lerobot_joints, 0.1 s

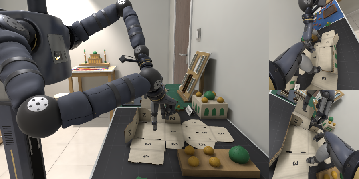R joints 46 37 -51 96 74 -61 -24, 545 -97 78, 3 9 -100, 42 90 9, 78, tips 15 0 125, 23 93 126, 7 93 125, -10 41 66, -22 39 60. L joints 122 18 -147 109 -25 -1 141, 499 21 137, 3 -9 -100, -47 88 -9, 67, tips 15 -7 125, 23 -89 125, 6 -89 125, -10 -40 66, -21 -39 59. Torso joints 678. Base. Camera 532 -797 378, -12 96 -24, 99 11 -2
{"right_j1.pos": 46.3, "right_j2.pos": 37.4, "right_j3.pos": -51.5, "right_j4.pos": 95.8, "right_j5.pos": 73.7, "right_j6.pos": -61.2, "right_j7.pos": -23.9, "right_grip.pos": 81, "right_thumb_x.pos": 15.1, "right_thumb_y.pos": -0.2, "right_thumb_z.pos": 124.6, "right_index_x.pos": 23.4, "right_index_y.pos": 92.6, "right_index_z.pos": 125.8, "right_middle_x.pos": 6.5, "right_middle_y.pos": 93.0, "right_middle_z.pos": 125.3, "right_ring_x.pos": -9.6, "right_ring_y.pos": 40.7, "right_ring_z.pos": 65.8, "right_little_x.pos": -21.7, "right_little_y.pos": 38.6, "right_little_z.pos": 59.8, "left_j1.pos": 121.8, "left_j2.pos": 18.3, "left_j3.pos": -147.0, "left_j4.pos": 109.3, "left_j5.pos": -24.7, "left_j6.pos": -1.4, "left_j7.pos": 140.9, "left_grip.pos": 70, "left_thumb_x.pos": 15.3, "left_thumb_y.pos": -6.8, "left_thumb_z.pos": 124.5, "left_index_x.pos": 23.5, "left_index_y.pos": -88.9, "left_index_z.pos": 125.2, "left_middle_x.pos": 6.4, "left_middle_y.pos": -88.7, "left_middle_z.pos": 125.1, "left_ring_x.pos": -10.0, "left_ring_y.pos": -40.1, "left_ring_z.pos": 66.0, "left_little_x.pos": -21.5, "left_little_y.pos": -38.6, "left_little_z.pos": 59.4, "t1.pos": 677.7, "forward.pos": 0.0, "left.pos": 0.0, "turn_left.pos": 0.0}

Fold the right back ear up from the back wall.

{"right_j1.pos": 47.2, "right_j2.pos": 37.2, "right_j3.pos": -49.8, "right_j4.pos": 90.2, "right_j5.pos": 81.3, "right_j6.pos": -61.9, "right_j7.pos": -35.5, "right_grip.pos": 81, "right_thumb_x.pos": 15.1, "right_thumb_y.pos": -0.2, "right_thumb_z.pos": 124.6, "right_index_x.pos": 23.3, "right_index_y.pos": 92.8, "right_index_z.pos": 125.7, "right_middle_x.pos": 6.5, "right_middle_y.pos": 93.0, "right_middle_z.pos": 125.6, "right_ring_x.pos": -9.7, "right_ring_y.pos": 40.7, "right_ring_z.pos": 65.9, "right_little_x.pos": -21.5, "right_little_y.pos": 38.6, "right_little_z.pos": 59.8, "left_j1.pos": 118.5, "left_j2.pos": 12.4, "left_j3.pos": -147.2, "left_j4.pos": 108.0, "left_j5.pos": 8.7, "left_j6.pos": -8.4, "left_j7.pos": 114.4, "left_grip.pos": 76, "left_thumb_x.pos": 15.3, "left_thumb_y.pos": -3.3, "left_thumb_z.pos": 124.0, "left_index_x.pos": 23.5, "left_index_y.pos": -91.0, "left_index_z.pos": 125.2, "left_middle_x.pos": 6.4, "left_middle_y.pos": -90.9, "left_middle_z.pos": 125.1, "left_ring_x.pos": -9.9, "left_ring_y.pos": -40.6, "left_ring_z.pos": 66.4, "left_little_x.pos": -21.3, "left_little_y.pos": -38.5, "left_little_z.pos": 59.1, "t1.pos": 677.2, "forward.pos": 0.1, "left.pos": 0.0, "turn_left.pos": 0.0}
